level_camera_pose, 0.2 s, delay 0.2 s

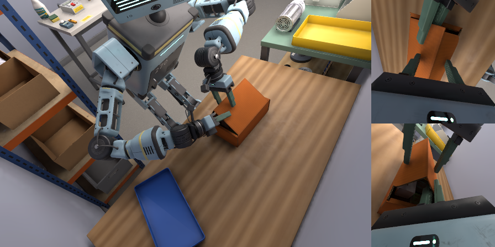R 33 651 516, 84 20 51, 42 -83 -36, 7. L 37 639 573, 24 94 -24, -71 34 61, 62. Base. Camera 776, -16 78 60, 98 20 0
R508663379584520551542417464007 L509660393524594476429534561062 B500500500

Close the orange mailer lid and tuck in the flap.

R508662379584520551542417462000 L511662392524594476429534561062
